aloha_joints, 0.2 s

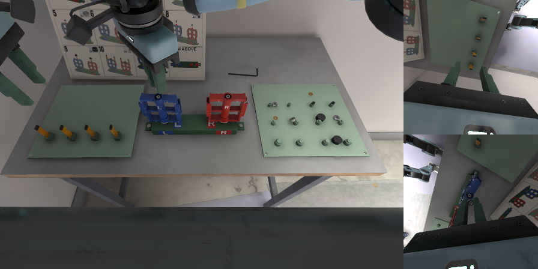R joints 136 -3 -98 78 -71 85 -52, 475 89 151, -1 1 -100, 76 65 0, 15. L joints 131 64 -88 115 -80 100 -38, 448 324 165, 0 1 -100, -100 0 0, 45. Torso joints 379. Base. Head 0 60. Camera 191 0 438, 50 0 -87, 0 -100 0
[2.285, 1.123, -1.539, 2.004, -1.403, 1.742, -0.672, 0.41, 2.373, -0.046, -1.711, 1.360, -1.243, 1.483, -0.903, 0.13, 0.379, 0.000, 0.000, 0.000, 0.001, 1.049]

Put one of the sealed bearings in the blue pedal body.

[2.285, 1.123, -1.539, 2.004, -1.403, 1.742, -0.672, 0.41, 2.371, -0.049, -1.712, 1.357, -1.244, 1.482, -0.903, 0.00, 0.379, 0.000, 0.000, 0.000, 0.003, 1.048]
